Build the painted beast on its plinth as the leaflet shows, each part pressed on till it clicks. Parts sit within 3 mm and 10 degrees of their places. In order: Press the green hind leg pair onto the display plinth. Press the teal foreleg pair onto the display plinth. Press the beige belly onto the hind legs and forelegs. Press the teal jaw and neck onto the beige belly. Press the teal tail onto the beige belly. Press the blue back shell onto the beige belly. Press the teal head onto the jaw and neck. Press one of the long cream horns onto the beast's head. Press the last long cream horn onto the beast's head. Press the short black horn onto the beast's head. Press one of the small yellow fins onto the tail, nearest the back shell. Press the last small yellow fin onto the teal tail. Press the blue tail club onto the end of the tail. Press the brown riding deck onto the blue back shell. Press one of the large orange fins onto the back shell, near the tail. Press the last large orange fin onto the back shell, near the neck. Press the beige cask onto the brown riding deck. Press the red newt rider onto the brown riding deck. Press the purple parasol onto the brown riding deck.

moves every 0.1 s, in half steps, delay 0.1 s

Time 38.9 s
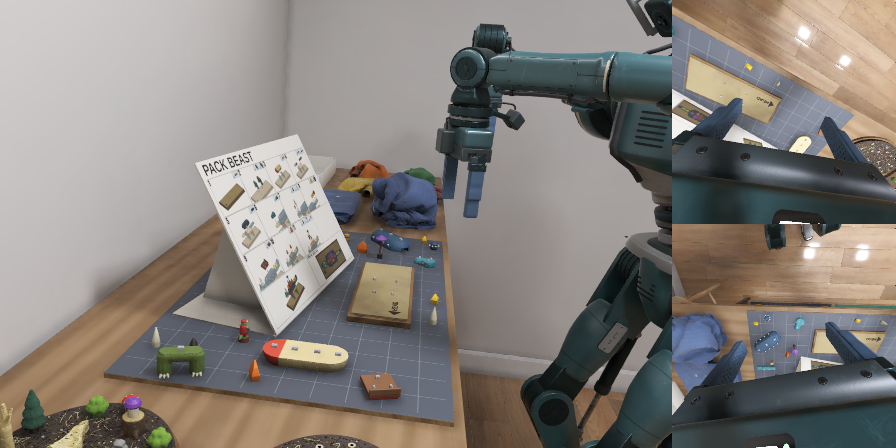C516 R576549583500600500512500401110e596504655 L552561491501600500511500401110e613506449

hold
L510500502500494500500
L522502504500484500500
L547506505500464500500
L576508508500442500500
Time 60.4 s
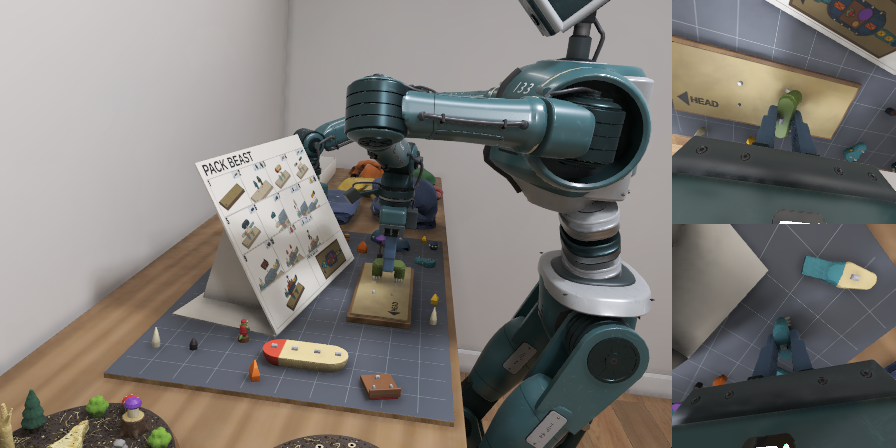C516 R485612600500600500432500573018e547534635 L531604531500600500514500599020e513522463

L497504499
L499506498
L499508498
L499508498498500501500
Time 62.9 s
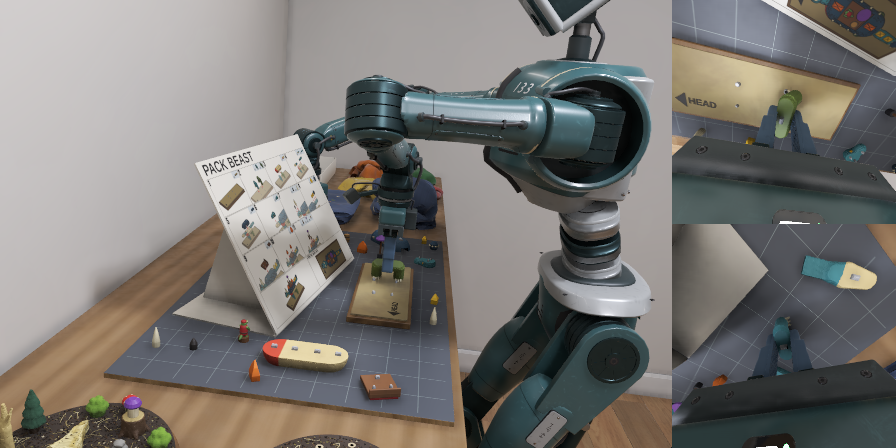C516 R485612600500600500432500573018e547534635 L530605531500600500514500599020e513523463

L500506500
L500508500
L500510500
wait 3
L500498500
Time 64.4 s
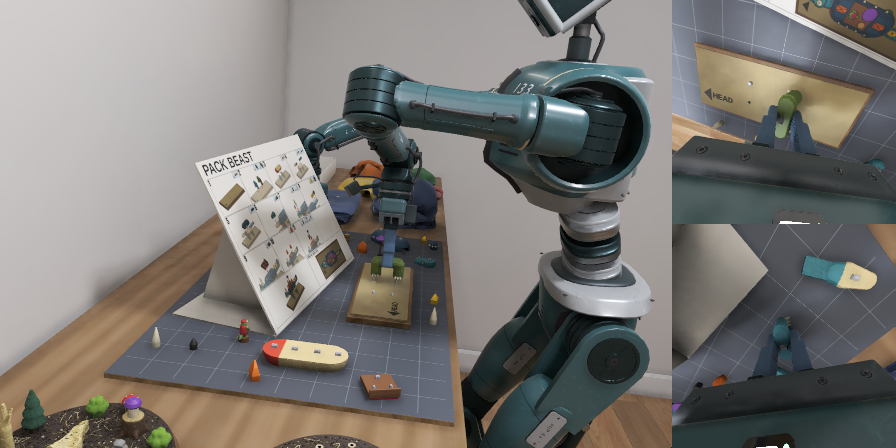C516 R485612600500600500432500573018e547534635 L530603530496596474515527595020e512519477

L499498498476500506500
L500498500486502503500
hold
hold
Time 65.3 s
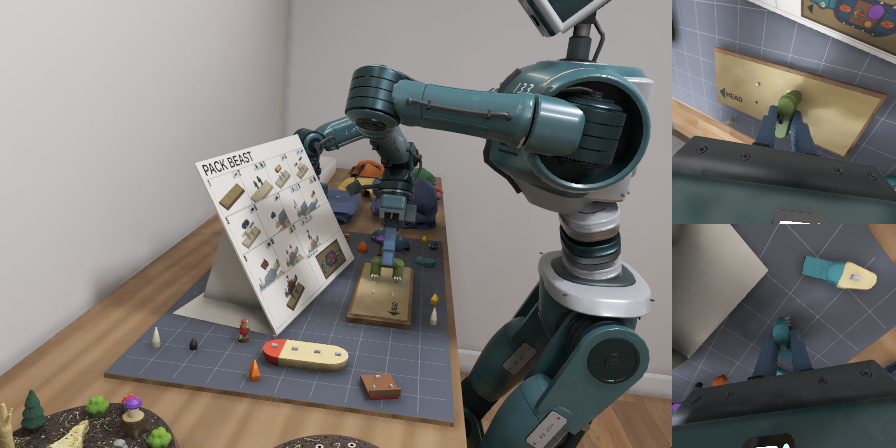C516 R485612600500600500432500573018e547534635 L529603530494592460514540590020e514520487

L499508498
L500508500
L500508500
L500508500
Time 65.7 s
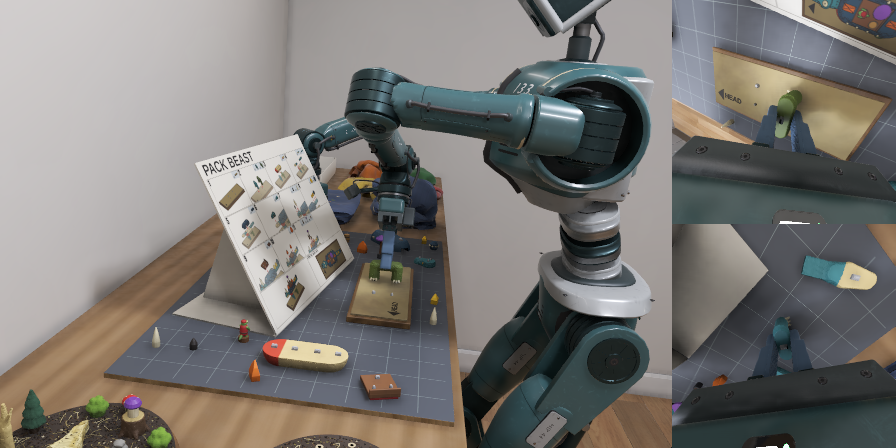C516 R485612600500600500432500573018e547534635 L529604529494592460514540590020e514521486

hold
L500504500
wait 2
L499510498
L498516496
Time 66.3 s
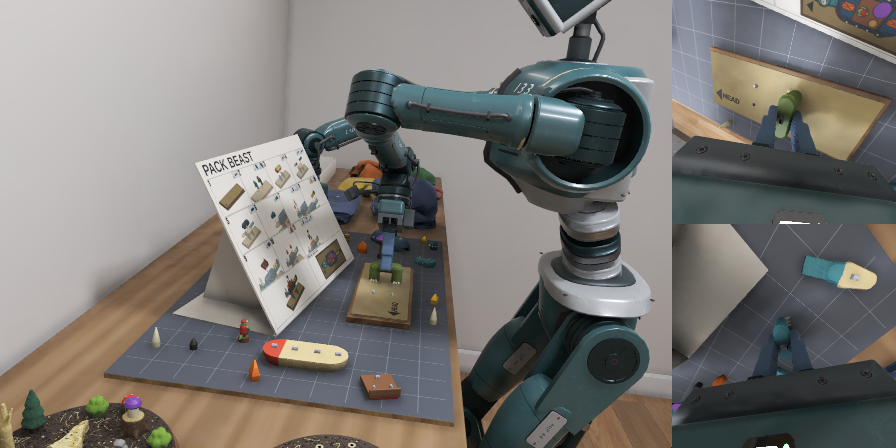C516 R485612600500600500432500573018e547534635 L529605530494591460514540590020e514521487

L500522496
L499528494
hold
L499526494
L498516496
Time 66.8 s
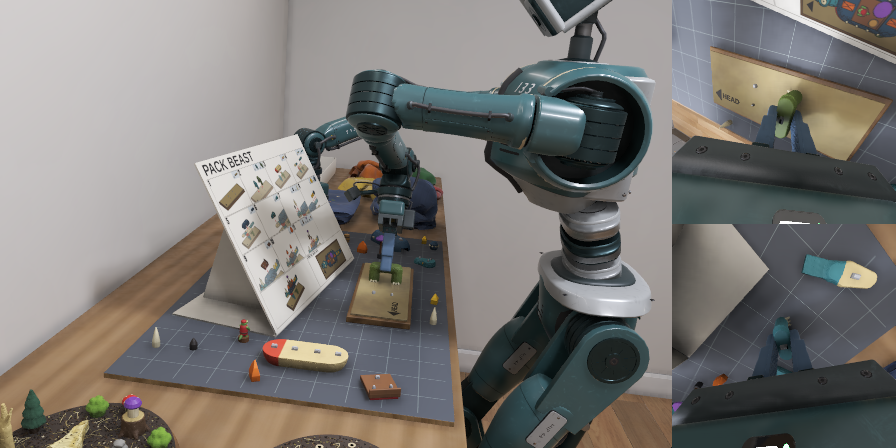C516 R485612600500600500432500573018e547534635 L529605530494591460514541590020e514522487

L499504498
L500498500
L500494500
hold
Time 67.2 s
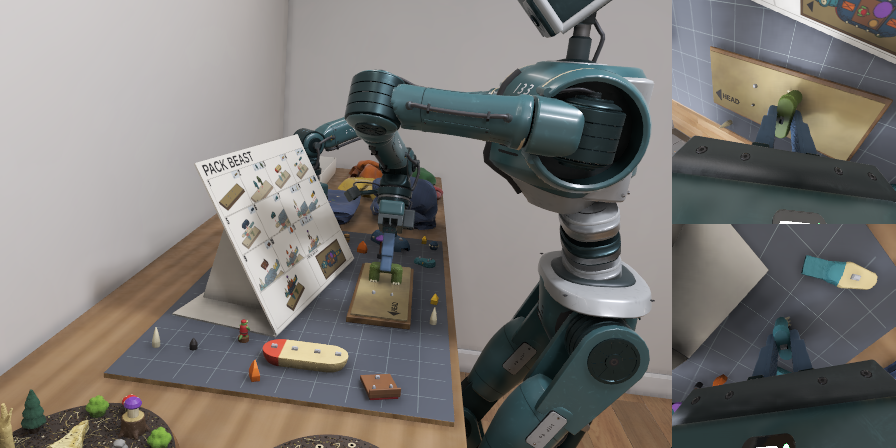C516 R485612600500600500432500573018e547534635 L529605530494591460514541590020e514521487

hold
L500496500
hold
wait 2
L500502500
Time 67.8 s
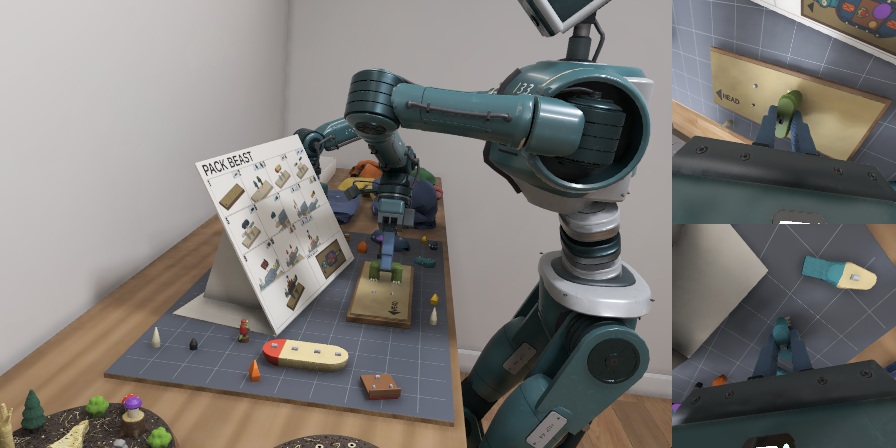C516 R485612600500600500432500573018e547534635 L529605529494592460514540591020e514521486

L500506500498498501510
L500504500498498501508
hold
hold
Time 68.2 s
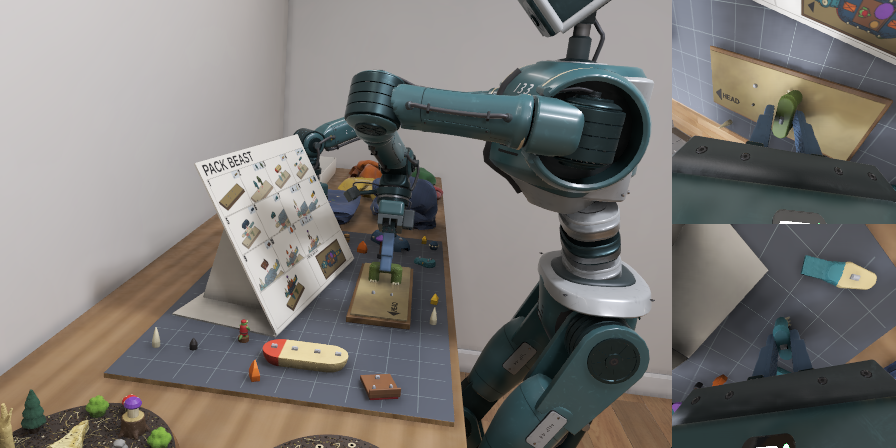C516 R485612600500600500432500573018e547534635 L529605529494591460513541590028e514521487

R500498500 L501500502
R500486500 L502492504
R500470500 L502482508
R500446500 L502472512
R501426502 L503466514500500500525
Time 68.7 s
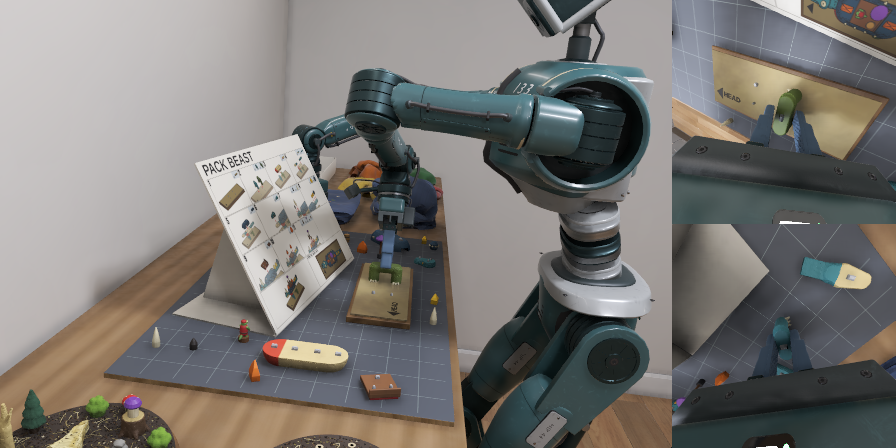C516 R485609600500600500432500573018e548532635 L529603530494591460513541590028e514521487

R502416499 L502464508
R502414499 L499464503500502500500
R502414499 L496456493502506499500
R503414501 L492450480504512498500
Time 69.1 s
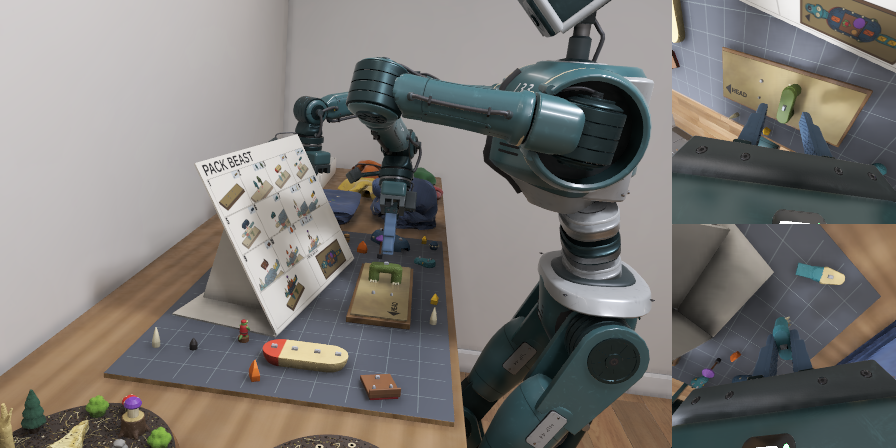C516 R485591600500600500432500573018e549525637 L529596532494591460514541590050e514516487

R506420499500496500500 L479470455506524499500
R514434497502490499500 L468496429510538497500
R537462492502478499500 L456512408512552494500
R562490488500464500500 L449518393514560493500
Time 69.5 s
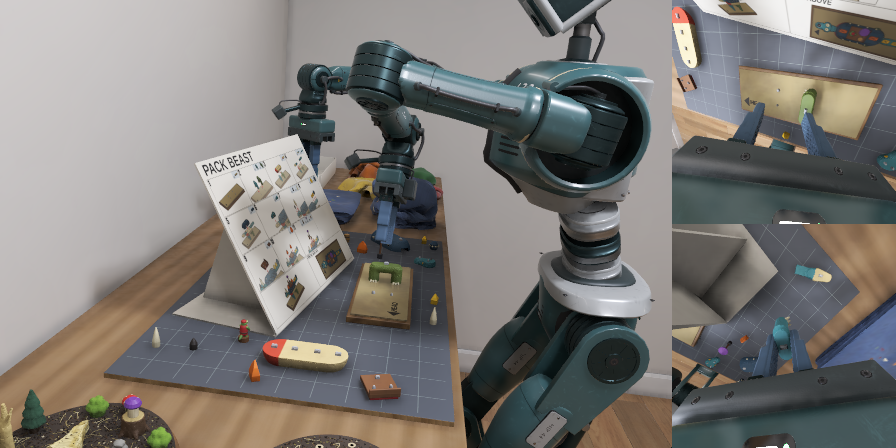C516 R486574600500600500429500571018e551518638 L525589523489593466531536588053e513511474

R587512484500448500500e545500540 L451520388513564491500e534498340
R599524478499438498500e547504539 L451520388511564490500e553500342
R590530460499434498500e528508524 L449520389511564490500e572510348
R571532441499434498500 L450520386510564488500e585518361
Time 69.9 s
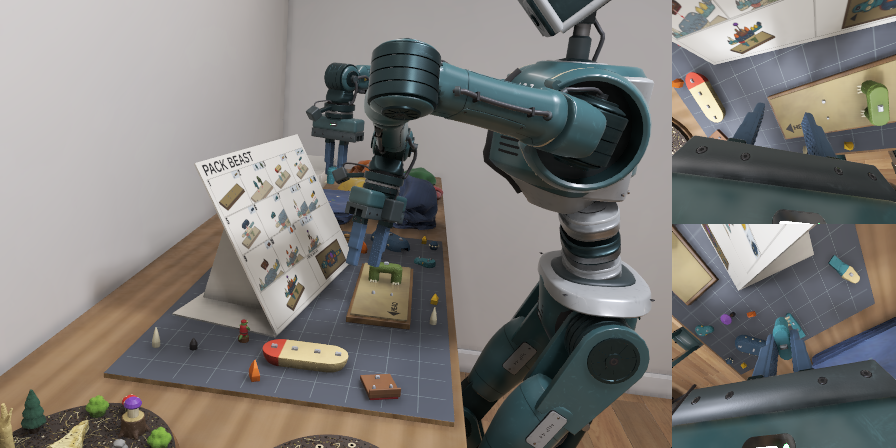C516 R503575596499600500409499541018e560517646 L514593499483597483570524567053e521510439

R546530420501434497500 L451520388508562485500
R529528404502436499500 L450520391505562484500
R520530395500436500500 L451520393503562485500
R517530390500434500500 L454520393502560486500e551532455
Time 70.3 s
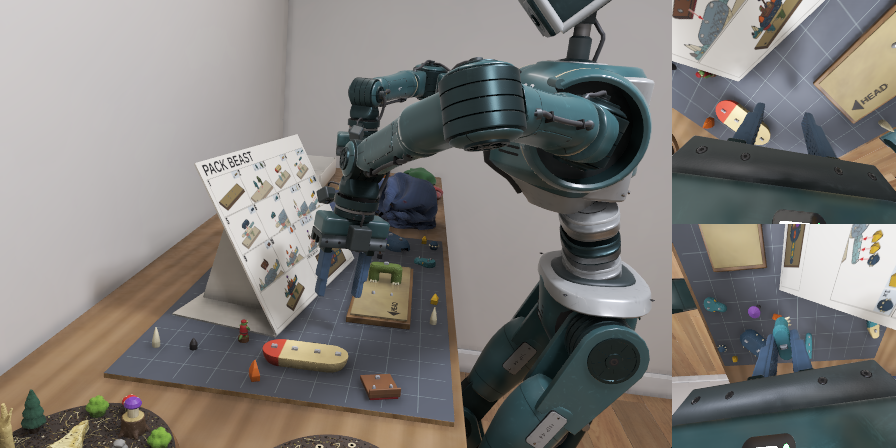C516 R515581580500600500400500491018e555519643 L504598475490599497595511529053e539515414

R517528390499434498500 L462516409500552487500e530524475
R517528390499434498500 L469514433499542489500e510508493
R517528390498434501500 L481514463497526495500
R516528388498434501500 L493518483
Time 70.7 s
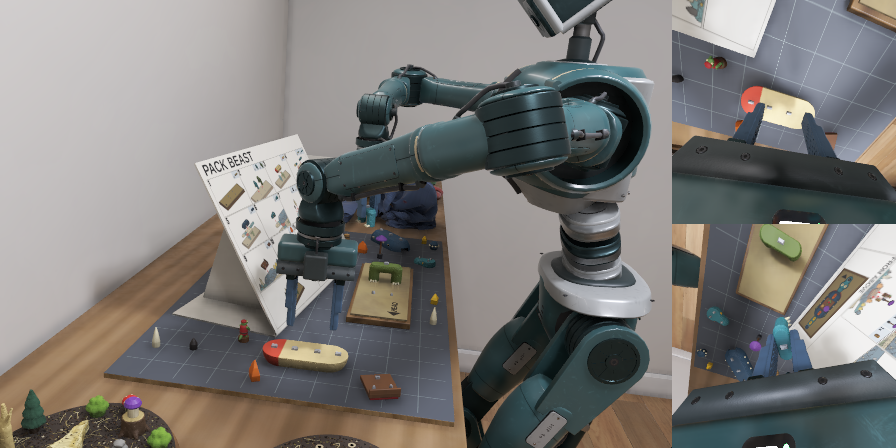C516 R519587555501600500417501444018e540522626 L495602456500600501600501491053e547520407

R516528388500432500500e456512399 L499514494500504500500
R517528390500434500500
R516524397497440499500
R514524409497446499500
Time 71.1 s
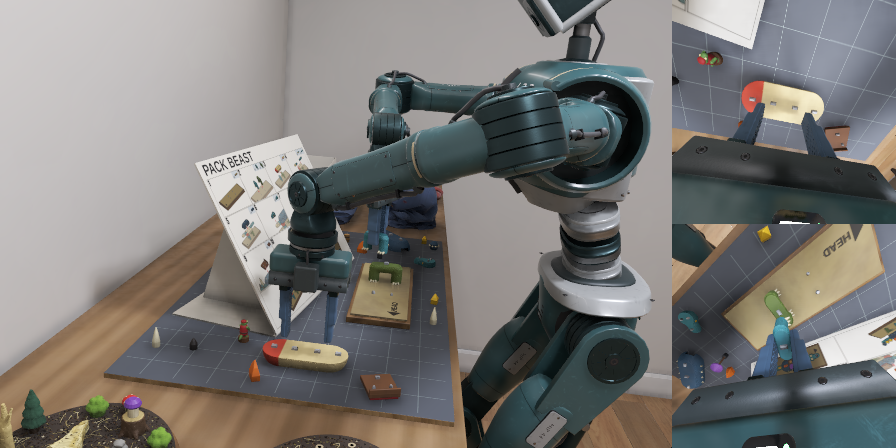C516 R523594530500600500456500410018e531526603 L494604453500600501599500485053e546520408

R509530435500460500500
R505538461500476500500
R502538483498490501500
R500532496
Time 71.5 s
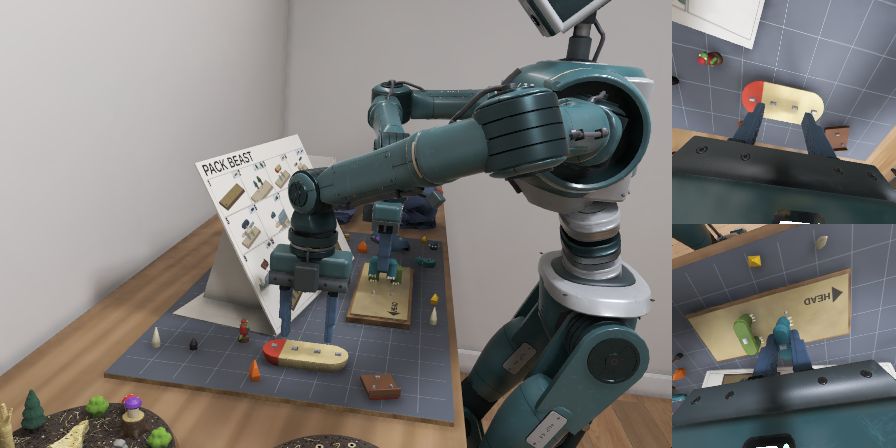C516 R525600515501600500486500401018e529531589 L494604453500600501599500485053e546520408

R500518500500500500500
R500506500 L500502500
R500502500
hold
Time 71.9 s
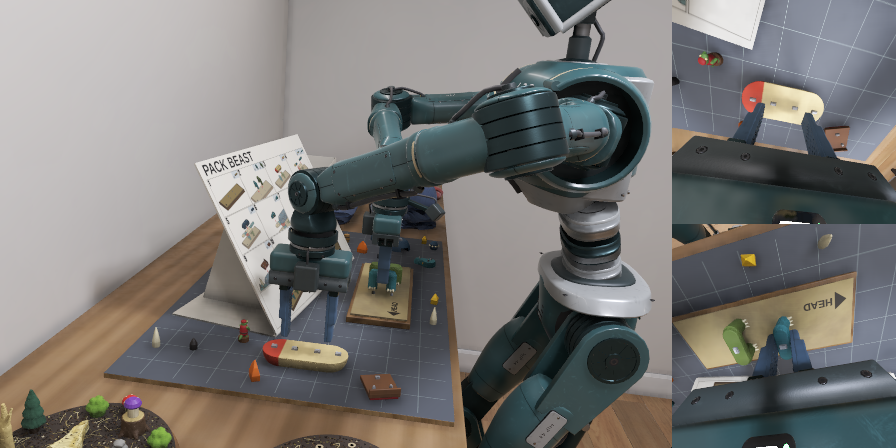C516 R526605514500600500487500401018e529533588 L494604453500600501599500485053e546520408

hold
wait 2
R500498500504500500500
R502496499509500500500
R504498498511500499500
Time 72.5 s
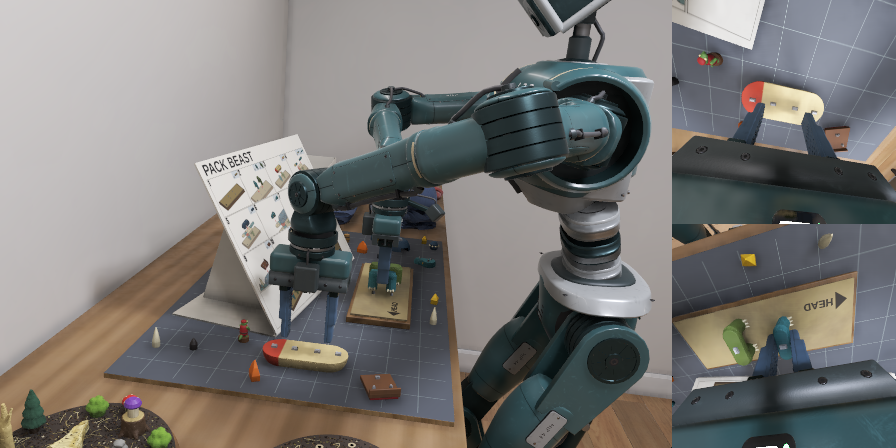C516 R526605514501600501487501401018e529533587 L494604453500600501599500485053e546520408

R502500499511500499500
R502498499511500499500
R501498497508500498500
R502498499506500499500
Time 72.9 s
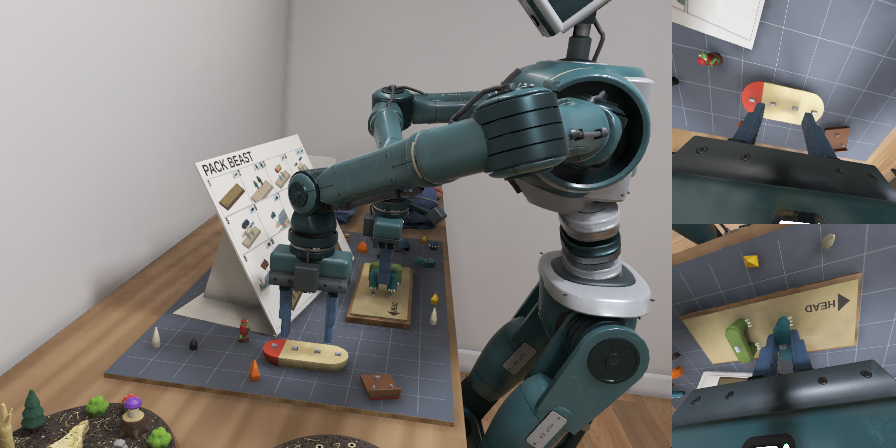C516 R526605514501600509487509401018e529532582 L494604453500600501599500485053e546520408

hold
R500500500
hold
hold
R499502498499498498500
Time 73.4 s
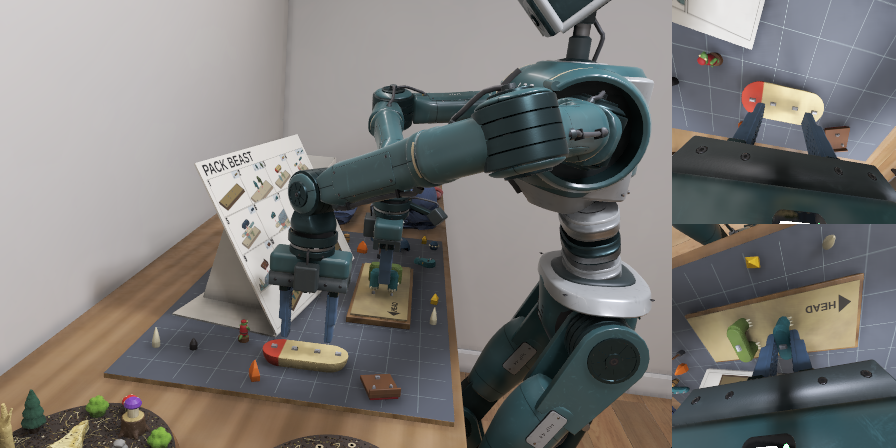C516 R526604514502599512487512402018e529532580 L494604453500600501599500485053e546520408

R499506498
hold
R500504500
R500506500
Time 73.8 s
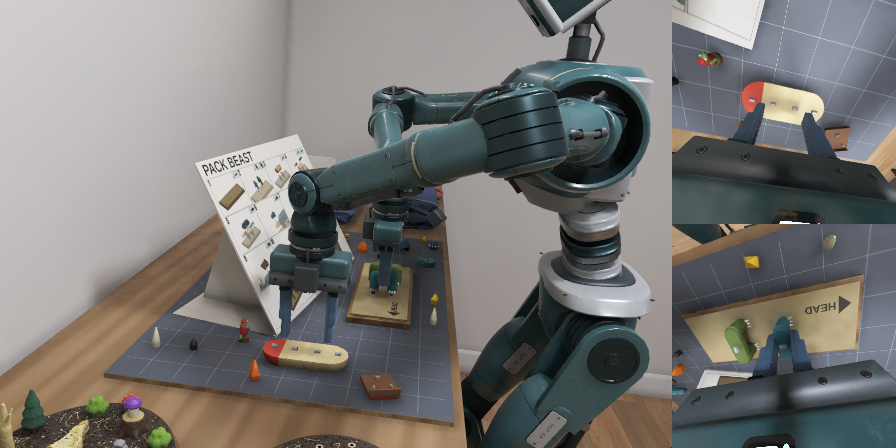C516 R526605513502599511488512401018e529532580 L494604453500600501599500485053e546520408

R500508500
R500508500
R500506500
hold
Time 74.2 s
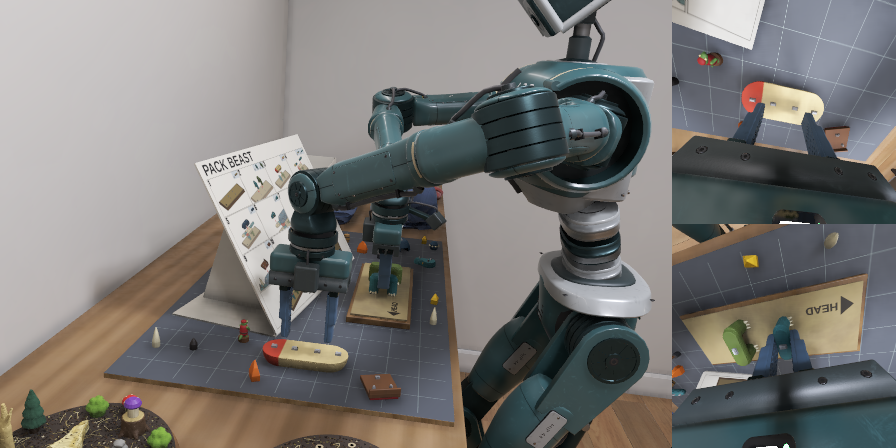C516 R526607514502599512488512401018e529533580 L494604453500600501599500485053e546520408

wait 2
R499508498
R500516500
R500524500
R500530500
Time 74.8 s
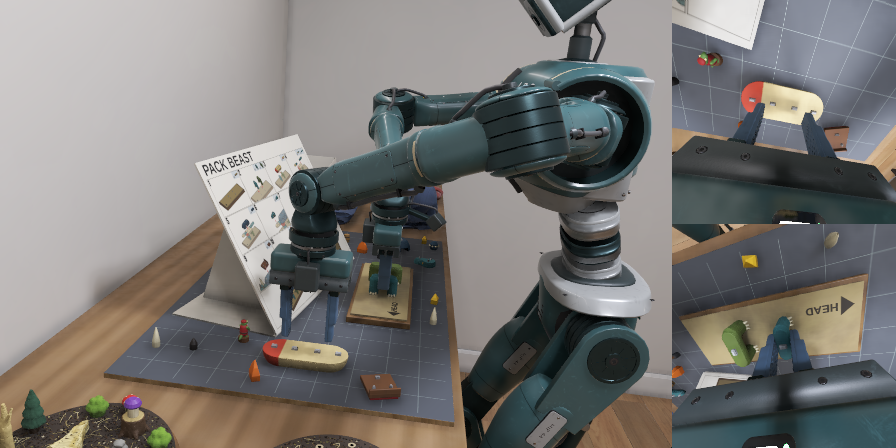C516 R526607514502599512487512402018e529533580 L494604453500600501599500485053e546520408

R500530500
R500526500
R500516500
R500504500 L497500499
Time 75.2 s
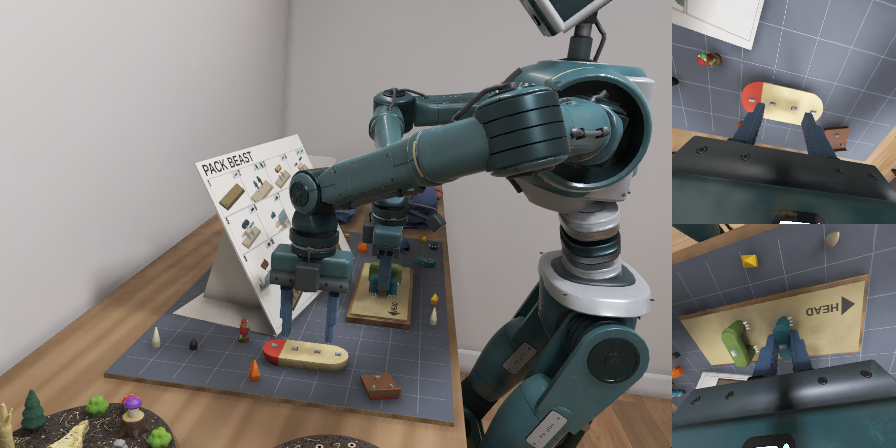C516 R526607514502599512487512402018e529533580 L494604453500600501599500485053e546520408

R501498497
R501494497
R501492497
R500494500
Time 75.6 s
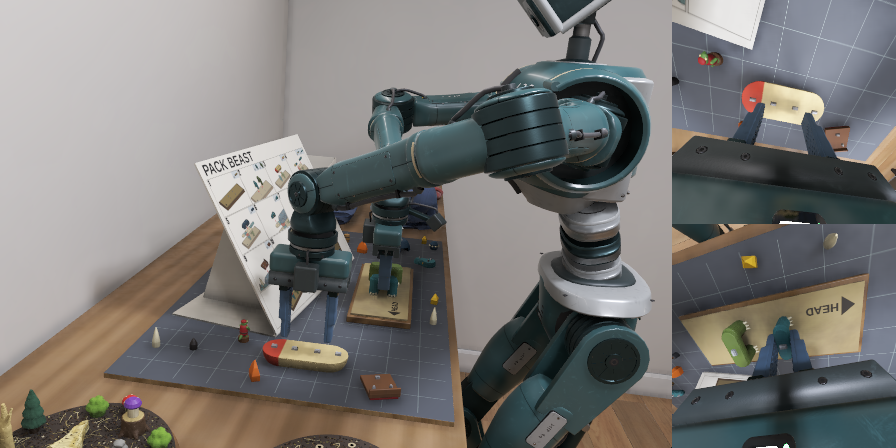C516 R526607513502599511488511401018e529533580 L494604453500600501599500485053e546520408

hold
hold
hold
L501510502
L500522504500498500500
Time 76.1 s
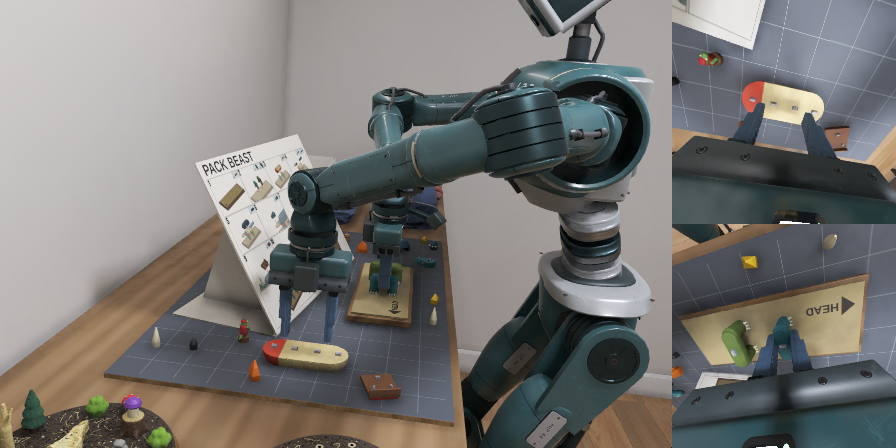C516 R526607513502599511488511401018e529533580 L494604453500600501599500485053e546520408

L500528504
L499528503e493520504
L500518500e498518501
Le500506500
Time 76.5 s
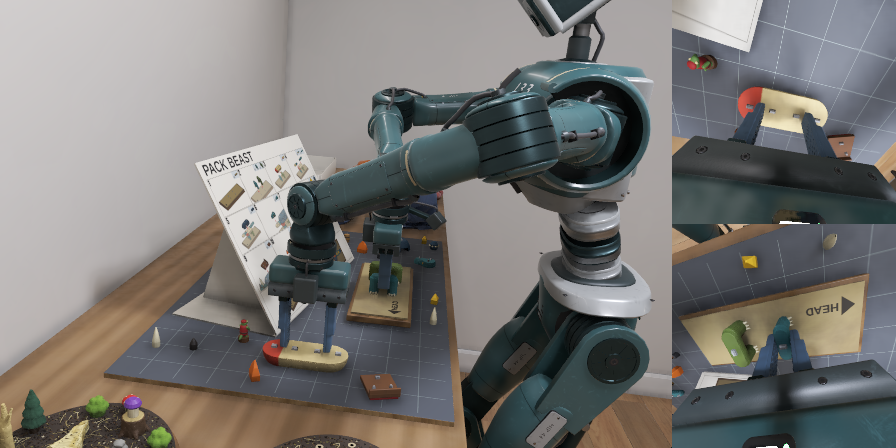C516 R526607513502599511488511401018e529533580 L494610454500600501599500486053e545523409

L501502497
hold
hold
L500502500500500500497
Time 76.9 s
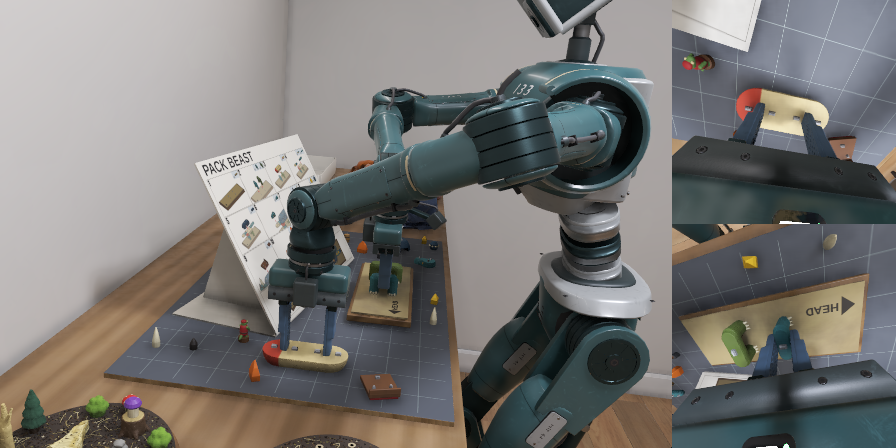C516 R526607513502599511488511401018e529533580 L494610454500600501599500486053e545523408

hold
L500502500500500500497
hold
L500502500500500500497
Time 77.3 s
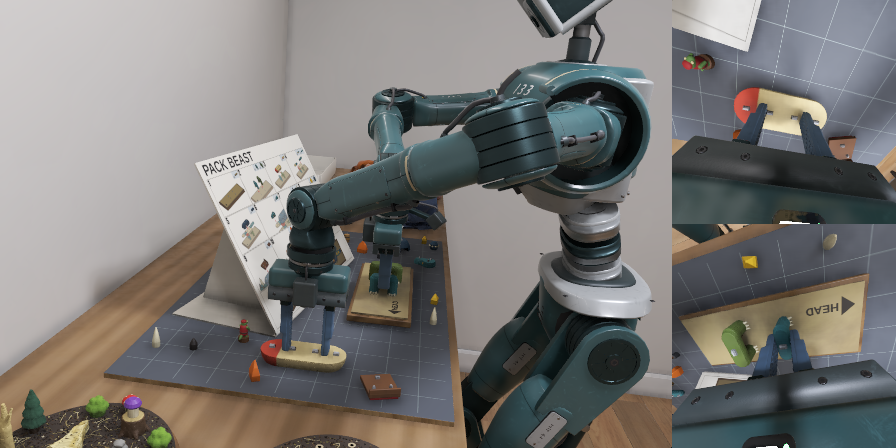C516 R526607513502599511488511401018e529533580 L494610454501600501599499486047e545523409

hold
L502502499500500500497
hold
L502502499500500500497
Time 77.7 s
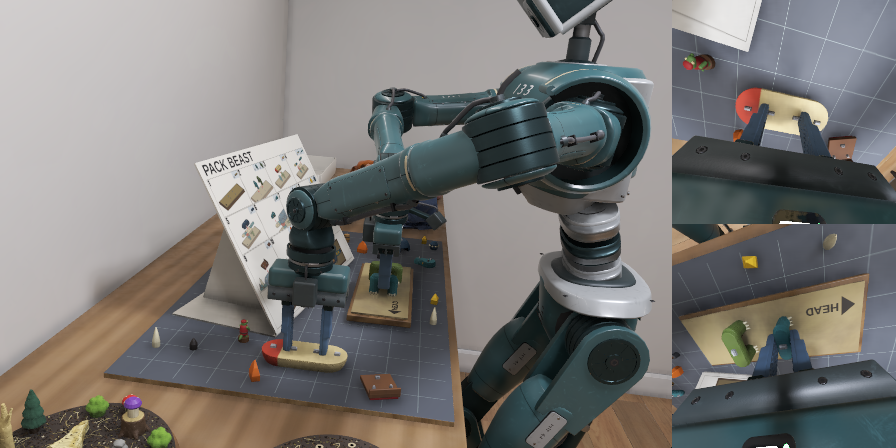C516 R526607513502599511488511401018e529533580 L494610454501600501599500486043e545523409

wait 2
R500502500
R500506500500500500510
R500504500500500500507
hold
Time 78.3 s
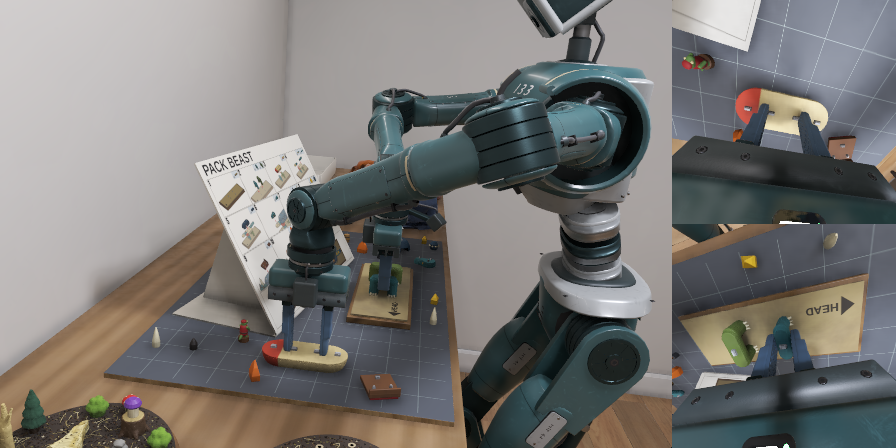C516 R526607513502599511488512401024e529533580 L494610454501600501599500486042e545523409

hold
hold
R500492500
R501480497
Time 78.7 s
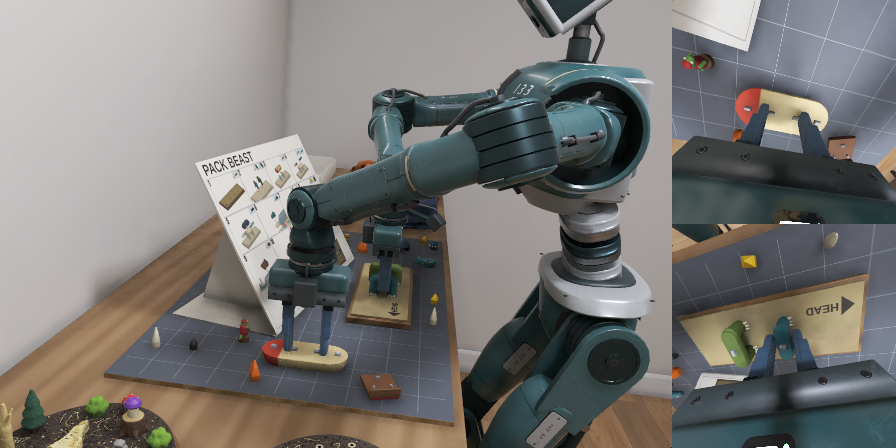C516 R526607513502599511488511401025e529534580 L494610454501600500599500486042e545523409

R500470496
R500464496500500500503
R501464497 L501492502
R500464500 L503480505500498500500
